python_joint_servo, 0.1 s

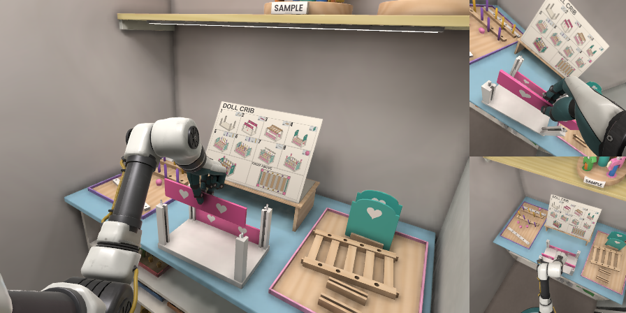R joints 35 -3 98 -15 -94 17, 573 -248 218, 3 1 -100, 93 -37 2, 1, tips 15 40 125, 24 56 125, 6 55 126, -10 42 56, -22 42 51. Torso joints 351. Base. Camera -38 -387 601, 91 9 -40, 12 -99 3
arm.servo_j([0.615, -0.052, 1.709, -0.268, -1.648, 0.290])
arm.gripper.move(0.001)
arm.move_thumb(0.015, 0.040, 0.125)
arm.move_index(0.024, 0.056, 0.125)
arm.move_middle(0.006, 0.055, 0.126)
arm.move_ring(-0.010, 0.042, 0.056)
arm.move_little(-0.022, 0.042, 0.051)
torso.move(0.351)
base.move(0.000, 0.000, 0.000)

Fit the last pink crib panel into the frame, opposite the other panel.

arm.servo_j([0.605, -0.079, 1.700, -0.291, -1.629, 0.286])
arm.gripper.move(0.000)
arm.move_thumb(0.016, 0.055, 0.119)
arm.move_index(0.022, 0.050, 0.123)
arm.move_middle(0.006, 0.048, 0.122)
arm.move_ring(-0.011, 0.042, 0.056)
arm.move_little(-0.021, 0.042, 0.051)
